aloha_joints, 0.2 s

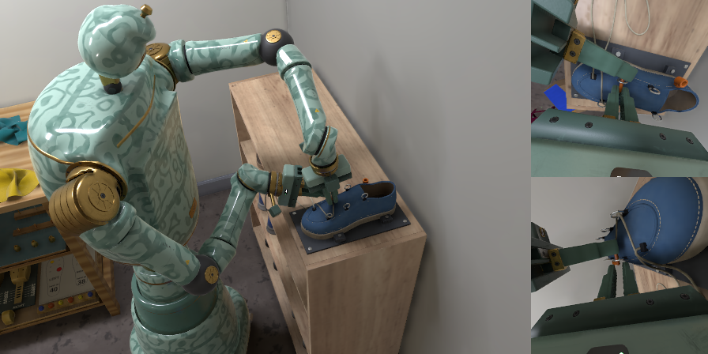R joints 36 0 -75 93 -16 -91 9, 494 85 87, 97 9 -22, -21 -9 -97, 12. L joints 103 12 -114 85 115 -82 30, 511 49 94, 14 5 -99, 91 40 15, 5. Torso joints 387. Base. Camera 534 -792 1016, -16 69 -70, 99 13 -9
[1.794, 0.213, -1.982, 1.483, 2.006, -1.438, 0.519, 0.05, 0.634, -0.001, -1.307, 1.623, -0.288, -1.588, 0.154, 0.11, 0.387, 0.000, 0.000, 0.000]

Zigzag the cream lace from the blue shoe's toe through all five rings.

[1.798, 0.230, -1.985, 1.505, 2.002, -1.438, 0.523, 0.00, 0.633, 0.000, -1.307, 1.624, -0.287, -1.588, 0.153, 0.11, 0.387, 0.000, 0.000, 0.000]
